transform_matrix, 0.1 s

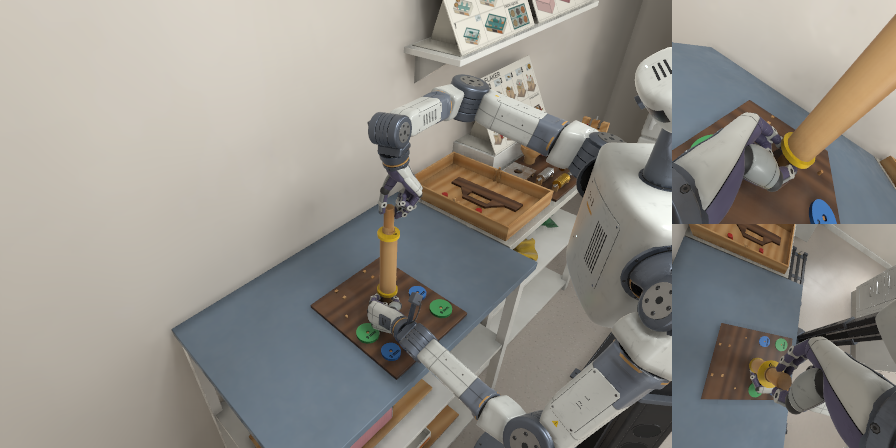R 528 -149 362, 39 19 -90, -80 -41 -43, 23, tips 15 29 124, 23 65 125, 6 68 125, -10 40 64, -21 39 57. L 531 -139 67, -6 -92 -38, -100 7 0, 11, tips 15 -27 124, 15 -61 125, 7 -45 63, -10 -42 56, -22 -41 51. Base. Camera 480 733 1009, 16 -77 -61, -99 -16 -5
right matrix: 0.452 -0.803 0.388 0.528 -0.892 -0.409 0.193 -0.149 0.003 -0.433 -0.901 0.362; gripper: 0.023; thumb: 0.015 0.029 0.124; index: 0.023 0.065 0.125; middle: 0.006 0.068 0.125; ring: -0.010 0.040 0.064; little: -0.021 0.039 0.057
left matrix: -0.026 -0.998 -0.060 0.531 -0.376 0.066 -0.924 -0.139 0.926 -0.002 -0.377 0.067; gripper: 0.011; thumb: 0.015 -0.027 0.124; index: 0.015 -0.061 0.125; middle: 0.007 -0.045 0.063; ring: -0.010 -0.042 0.056; little: -0.022 -0.041 0.051
base: 0.000 0.000 0.000

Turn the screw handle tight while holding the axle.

right matrix: -0.002 -0.900 0.436 0.529 -1.000 0.004 0.003 -0.147 -0.005 -0.436 -0.900 0.362; gripper: 0.008; thumb: 0.018 0.053 0.116; index: 0.022 0.054 0.122; middle: 0.006 0.053 0.120; ring: -0.010 0.040 0.061; little: -0.020 0.039 0.055
left matrix: -0.025 -0.998 -0.060 0.532 -0.376 0.065 -0.924 -0.139 0.926 -0.001 -0.377 0.067; gripper: 0.000; thumb: 0.021 -0.063 0.109; index: 0.023 -0.028 0.108; ring: -0.010 -0.043 0.056; little: -0.021 -0.041 0.051
